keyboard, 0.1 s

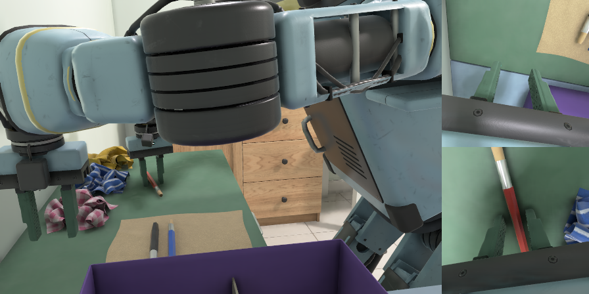R -193 360 941, 0 100 0, -93 0 -38, 30. L -246 254 485, 0 100 0, 99 0 12, 40. Base. Camera 1153, -1 28 96, 100 4 0

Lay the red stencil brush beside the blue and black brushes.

R> x3
